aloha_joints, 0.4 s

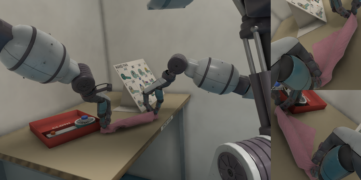R joints 35 22 -53 121 23 -75 11, 466 111 45, 1 0 -100, 62 78 1, 0, tips 22 52 151, 30 70 154, 6 68 153. L joints 56 89 -88 132 12 -30 63, 403 354 43, 2 0 -100, -93 38 -1, 0, tips 22 -50 152, 30 -69 154, 6 -68 153. Torso joints 524. Base. Camera -432 378 358, 96 -20 -21, -22 -97 -8
[0.982, 1.558, -1.535, 2.301, 0.211, -0.523, 1.097, 0.00, 0.022, -0.050, 0.152, 0.030, -0.069, 0.154, 0.006, -0.068, 0.153, 0.609, 0.379, -0.929, 2.109, 0.393, -1.312, 0.192, 0.00, 0.022, 0.052, 0.151, 0.030, 0.070, 0.154, 0.006, 0.068, 0.153, 0.524, 0.000, 0.000, 0.000]

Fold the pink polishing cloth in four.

[0.947, 1.545, -1.556, 2.298, 0.105, -0.527, 1.177, 0.00, 0.022, -0.055, 0.150, 0.030, -0.062, 0.152, 0.006, -0.068, 0.153, 0.572, 0.397, -0.941, 2.117, 0.366, -1.283, 0.194, 0.00, 0.022, 0.056, 0.150, 0.030, 0.063, 0.151, 0.006, 0.068, 0.153, 0.524, 0.000, 0.000, 0.000]
